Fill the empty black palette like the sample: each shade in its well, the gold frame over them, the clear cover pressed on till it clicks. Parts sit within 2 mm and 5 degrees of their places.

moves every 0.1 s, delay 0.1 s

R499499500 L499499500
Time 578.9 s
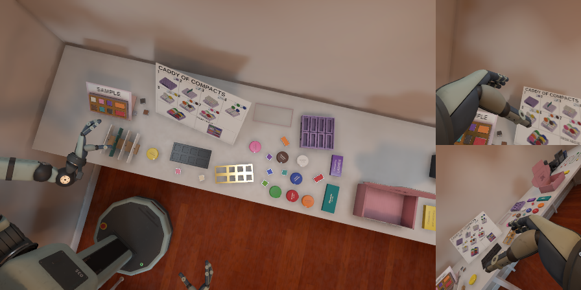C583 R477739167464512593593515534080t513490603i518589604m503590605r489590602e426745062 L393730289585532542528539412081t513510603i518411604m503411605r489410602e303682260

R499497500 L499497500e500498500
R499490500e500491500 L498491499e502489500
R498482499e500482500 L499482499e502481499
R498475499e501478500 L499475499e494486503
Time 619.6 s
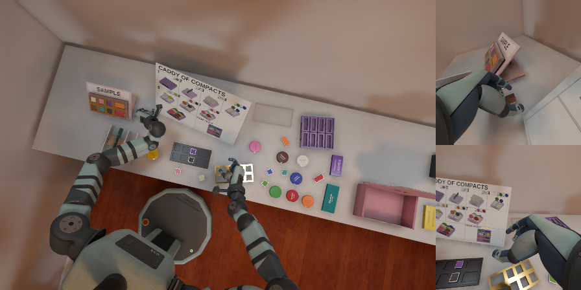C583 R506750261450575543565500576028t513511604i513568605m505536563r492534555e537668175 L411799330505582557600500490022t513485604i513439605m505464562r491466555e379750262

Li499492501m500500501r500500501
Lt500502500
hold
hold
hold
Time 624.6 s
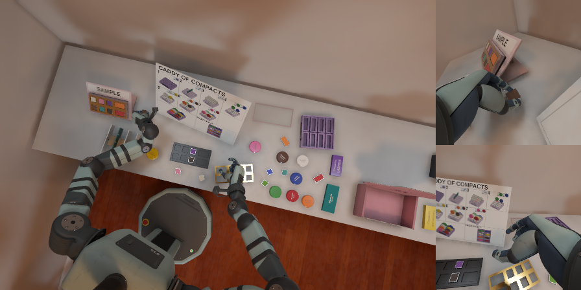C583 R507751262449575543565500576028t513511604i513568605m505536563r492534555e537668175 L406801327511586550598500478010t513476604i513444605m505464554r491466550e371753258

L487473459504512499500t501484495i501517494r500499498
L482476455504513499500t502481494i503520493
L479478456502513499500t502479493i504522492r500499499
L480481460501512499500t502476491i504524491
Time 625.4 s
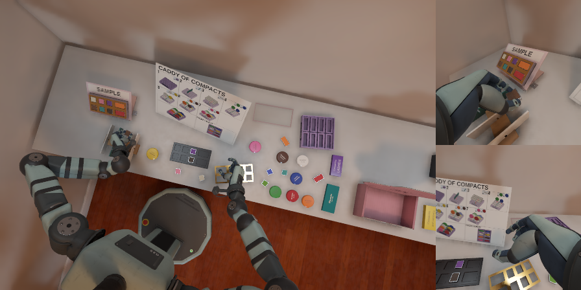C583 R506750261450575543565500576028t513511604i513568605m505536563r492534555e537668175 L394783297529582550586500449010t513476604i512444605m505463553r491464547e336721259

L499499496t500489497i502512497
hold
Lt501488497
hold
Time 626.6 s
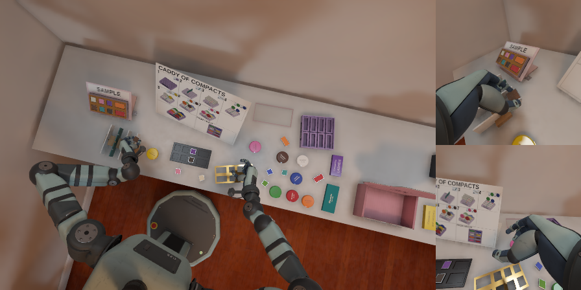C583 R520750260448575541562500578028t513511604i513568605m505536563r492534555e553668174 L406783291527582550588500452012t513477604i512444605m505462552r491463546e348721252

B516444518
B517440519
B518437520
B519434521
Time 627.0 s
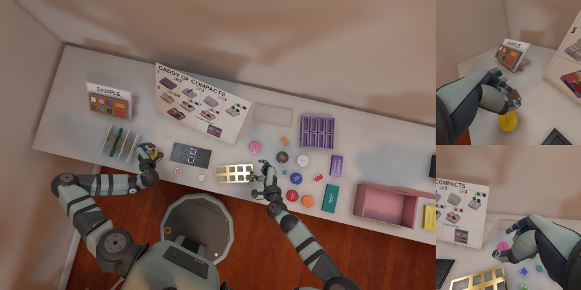C583 R540750259446575538558500582028t513511604i513568605m505536563r492534555e575668176 L424783283525582552590500457012t513477604i512444605m505462552r491463546e367721242

B519432521
B520430522
B520431522
B520432522
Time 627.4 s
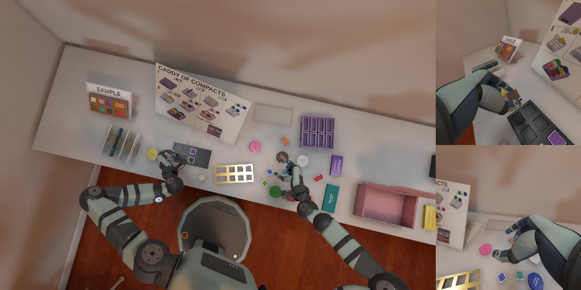C583 R563750259443575534552500585028t513511604i513568605m505536563r492534555e604668178 L446783276521582553593500463012t513477604i512444605m505462552r491463546e391721231

B520433521
B519435521
B518438520
B516442518
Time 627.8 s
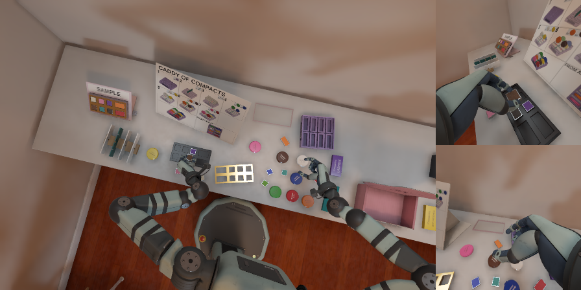C583 R589751261441575530546500589028t513511604i513568605m505536563r492534555e638668184 L471783270517582554595500470012t513477604i512444605m505462552r491463546e422721220

B515446517
R499499499 B514452515
B512458514
B510464512
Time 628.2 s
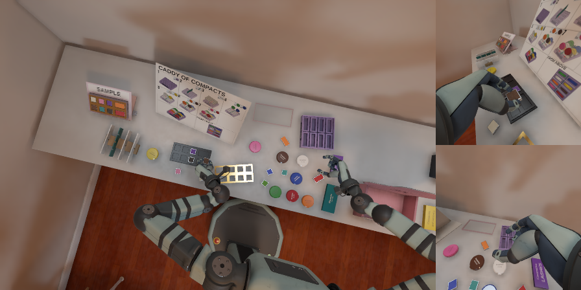C583 R606750263440575528542500591028t513511604i513568605m505536563r492534555e658668189 L487782266515582555597500474012t513477604i512444605m505462552r491463546e441721214

B508471509
B506478507
B504485505
B502493502
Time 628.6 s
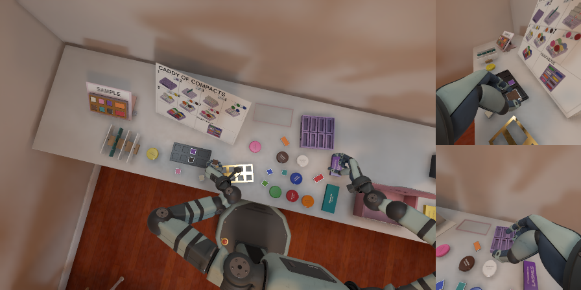C583 R613751265439575526540500592028t513511604i513568605m505536563r492534555e667668191 L495782265513582556597500476012t513477604i512444605m505462552r491463546e449721212

hold
hold
hold
hold
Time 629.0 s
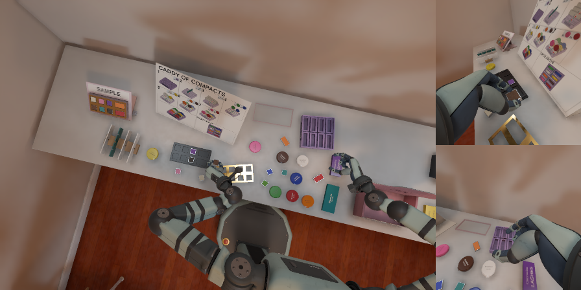C583 R613750265439575526540500592028t513511604i513568605m505536563r492534555e668668191 L495783265514582556597500477012t513477604i512444605m505462552r491463546e450721212

hold
hold
hold
hold
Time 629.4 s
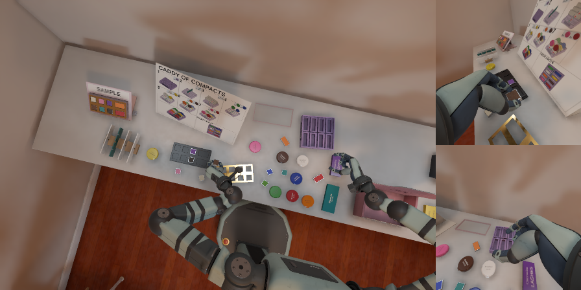C583 R613750265439575526540500592028t513511604i513568605m505536563r492534555e668668191 L495783265513582556597500477012t513477604i512444605m505462552r491463546e450721212

hold
B499502499
B498508498
B496515496
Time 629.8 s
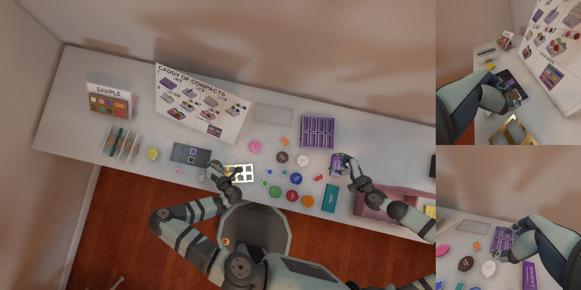C583 R613751265439575526540500592028t513511604i513568605m505536563r492534555e668668191 L495783265513582555597500476012t513477604i512444605m505462552r491463546e450721212

B495522493
B493529491
B491536489
B490541487
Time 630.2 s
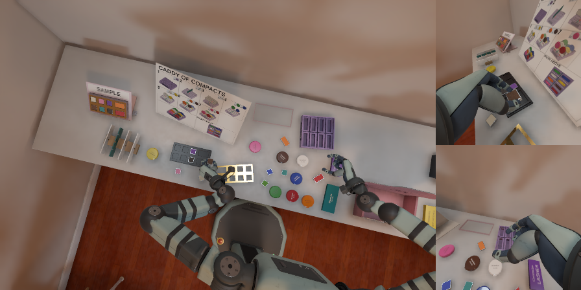C583 R605751263440575528542500591028t513511604i513568605m505536563r492534555e660668189 L487782266515582555597500474012t513477604i512444605m505462552r491463546e442721214

B489546485
B487551484
B486556483
B486560482
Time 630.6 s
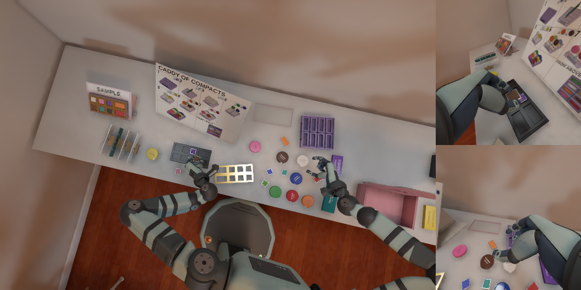C583 R589751261441575530546500589028t513511604i513568605m505536563r492534555e641668185 L471783270517582554595500470012t513477604i512444605m505462552r491463546e425721219

B485563480
B484565480
B484567479
B484567479
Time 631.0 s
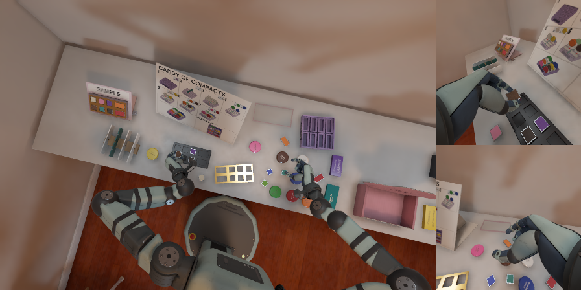C583 R567750260443575534551500586028t513511604i513568605m505536563r492534555e616668180 L450783275520582553593500464012t513477604i512444605m505462552r491463546e402721227

B484566479
B484566480
B485564480
B485563481
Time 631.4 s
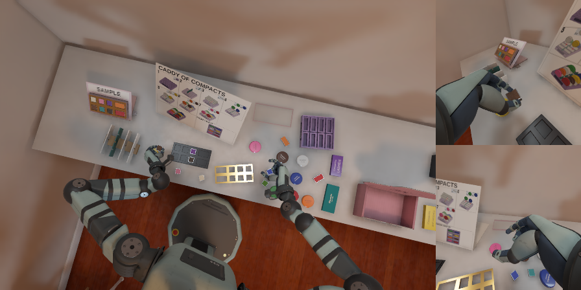C583 R542750260446575538557500582028t513511604i513568605m505536563r492534555e582668177 L426783283524582552591500458012t513477604i512444605m505462552r491463546e372721240

B486560482
B487556483
B488551484
B489546485
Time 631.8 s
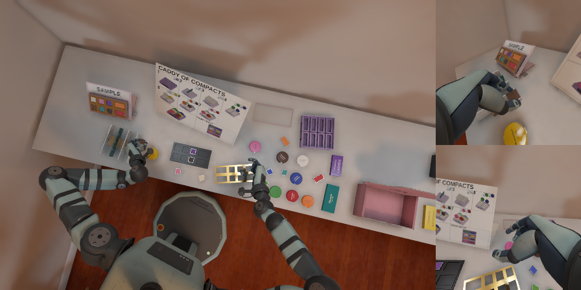C583 R522750261448575540561500579028t513511604i513568605m505536563r492534555e558668176 L408783291527582550588500453012t513477604i512444605m505462552r491463546e352721250

B490540487
B491534489
B493528491
B495522493
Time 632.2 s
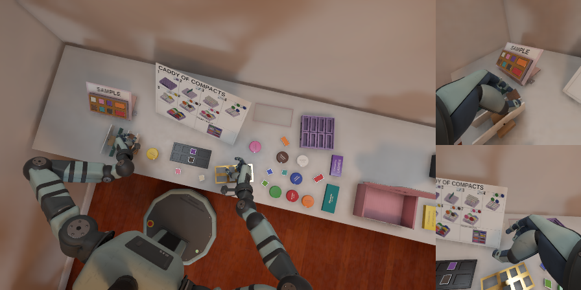C583 R511750262449575542564500577028t513511604i513568605m505536563r492534555e543668176 L397783296529582549587500450012t513477604i512444605m505462552r491463546e340721257

B496515496
B498507498
hold
hold
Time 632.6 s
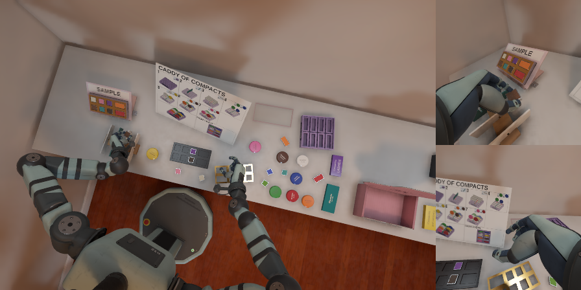C583 R507750263449575543565500576028t513511604i513568605m505536563r492534555e539668176 L394783297529582549586500449012t513477604i512444605m505462552r491463546e337721259

hold
hold
hold
hold
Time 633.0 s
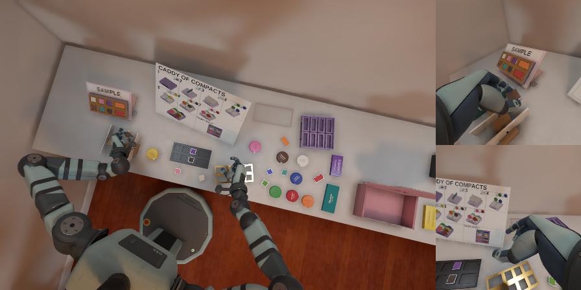C583 R508750263449575543565500576028t513511604i513568605m505536563r492534555e540668176 L395783297529582549586500449012t513477604i512444605m505462552r491463546e337721259

hold
hold
L501499498500501500500
L505501495500504500500
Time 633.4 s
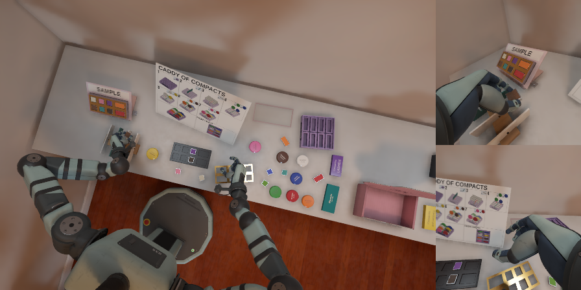C583 R508750263449575543565500576028t513511604i513568605m505536563r492534555e540668176 L395783297529582549586500449012t513477604i512444605m505462552r491463546e337721259

L511502492500508500500
L518503489500514500500
L522504487500517501500
L524504486500519501500
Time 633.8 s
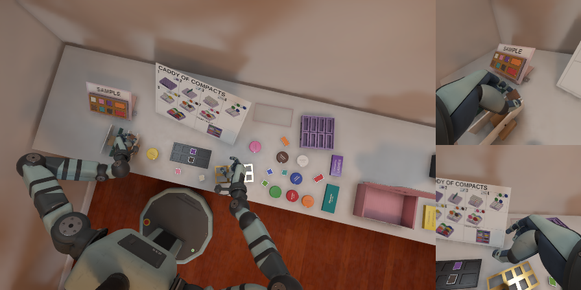C583 R508750263449575543565500576028t513511604i513568605m505536563r492534555e540668176 L401784294536582544577500437012t513477604i512444605m505462552r491463546e337720259

L526505486500519502500t501486496i502514496
L525505486499519503500
L525505487499519503500t501483495i503516495
L526506487499520504500t501485496i503515496
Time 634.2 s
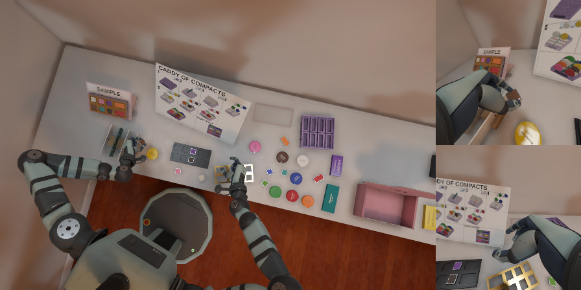C583 R508750263449575543565500576028t513511604i513568605m505536563r492534555e540668176 L412786288544584532557502418012t513477604i512444605m505462552r491463546e339718262

L525505489499519505500t501487497i502512497
L524505489498518505500e507510502
L524505490498517506500e502522496
L522505491499515506500e500529490
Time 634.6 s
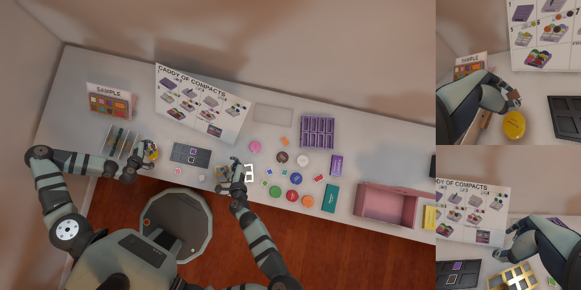C583 R508750263449575543565500576028t513511604i513568605m505536563r492534555e540668176 L424789284545588518532503405012t512477604i513443606m505462552r491463546e344718266

L520504493500514506500e501530489
L521504494500514506500t501486495i502515495e506530490
L524503494499516506500t501488496i501513496e514530493
L525504493499517507500e520527497
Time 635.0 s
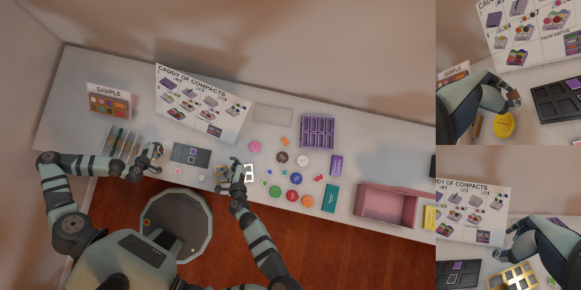C583 R508750263449575543565500576028t513511604i513568605m505536563r492534555e540668176 L433791280539592507510504401012t512477604i513444605m505462552r491463546e346730262

L525505493499516508500i502512497e524522502
L525507493499516507500e525515504
L522512494499515506500e520507505
L517517495500512505500
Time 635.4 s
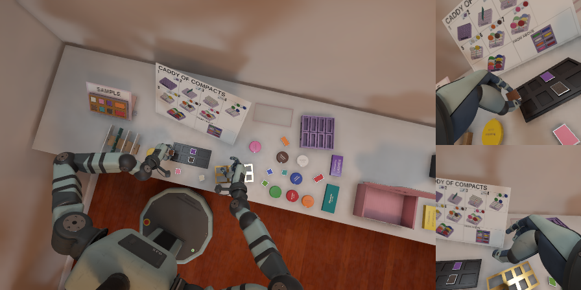C583 R508751263449575543565500576028t513511604i513568605m505536563r492534555e540668176 L443794277529596497485501401012t512477604i513444605m505462552r491463546e355739262

L509516497500506503500t502487496i502513496
L502512499t502487497
L499507499
Li501512497
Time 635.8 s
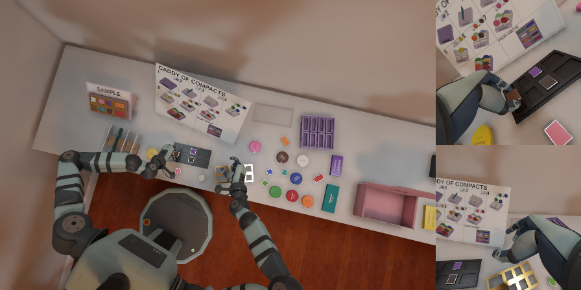C583 R508750263449575543565500576028t513511604i513568605m505536563r492534555e540668176 L447801276525597494477500403012t513477604i513444605m505462552r491463546e358740263

L500500499
hold
hold
hold
L499500499
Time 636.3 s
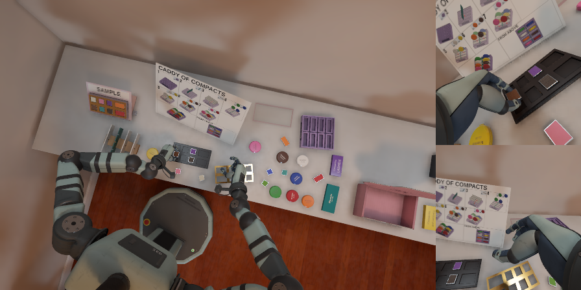C583 R508750263449575543565500576028t513511604i513568605m505536563r492534555e540668176 L447801276525597494477500403012t513477604i512443606m505462552r491463546e358740264

hold
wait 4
Lt500488496i502513496
hold
hold
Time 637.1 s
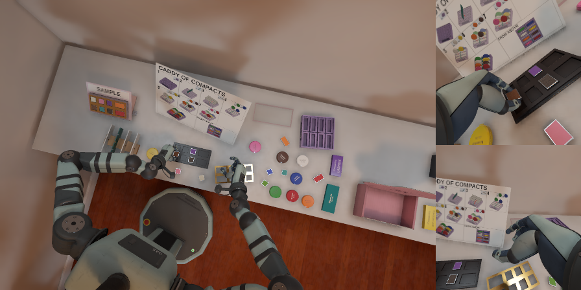C583 R508750263449575543565500576028t513511604i513568605m505536563r492534555e540668176 L447801276525597494477500403012t513477604i512443605m505462552r491463546e358740264

hold
L497502495
L494504492500501500500
L495505494
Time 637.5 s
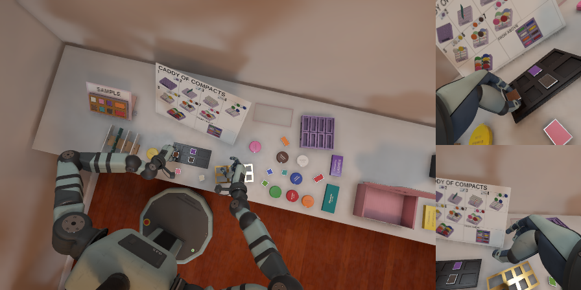C583 R508750263449575543565500576028t513511604i513568605m505536563r492534555e540668176 L446802276525597494477500403012t512477604i512444605m505462552r491463546e358740263

L497506497
L500505499
L502504499t501490498i502509498
Lt500497499i500503499
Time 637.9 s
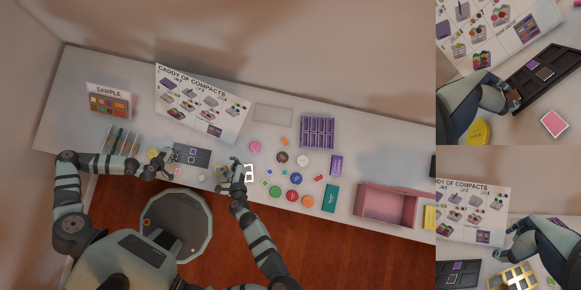C583 R508750263449575543565500576028t513511604i513568605m505536563r492534555e540668176 L445804274525597494477500403012t512477604i512444605m505462552r491463546e357739264

Lt500501500i500499500
hold
Lt500501500i500499500
Lt500501500
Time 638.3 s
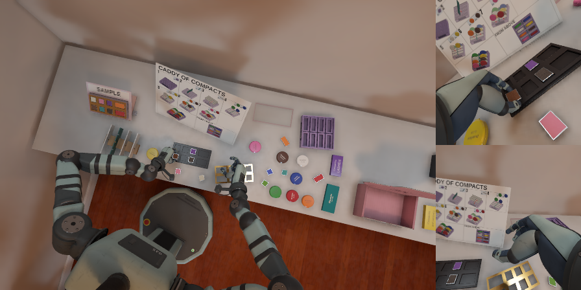C583 R508750263449575543565500576028t513511604i513568605m505536563r492534555e540668176 L446805274525597494477500403014t512479604i512442605m505462552r491463546e357739264

Lt500502500i500498500
Lt500502500
Lm500500501r500500501
Li500499500m500501504r500501504
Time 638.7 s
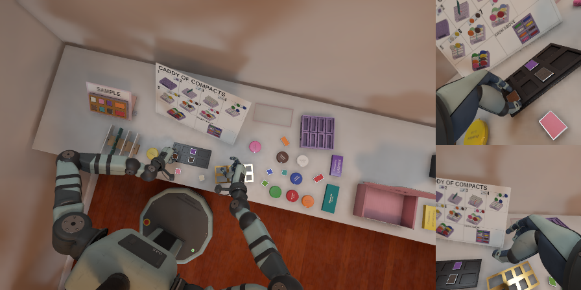C583 R508750263449575543565500576028t513511604i513568605m505536563r492534555e540668176 L446805274525597494477500403017t512481604i512440605m505462552r491463546e357739264

Lm500501505r500501505
Lm500502507r500503506
Lm500501506r500502505
L499498499m500500505r500501504
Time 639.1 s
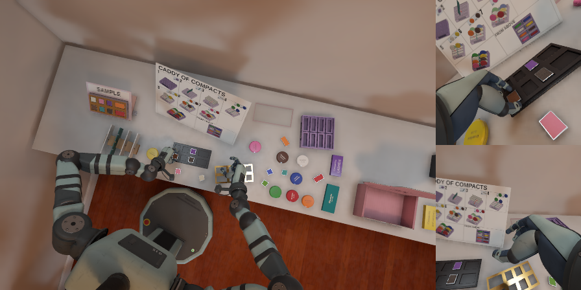C583 R508750263449575543565500576028t513511604i513568605m505536563r492534555e540668176 L446805274525597494477500403017t512481604i512440605m505463557r491465551e357739264

L499492499m500500502
L501485497500501499500t500502500i500499500m500500502e499503497
L506478492499505497500m500500501
L512476486497510495500i500499500
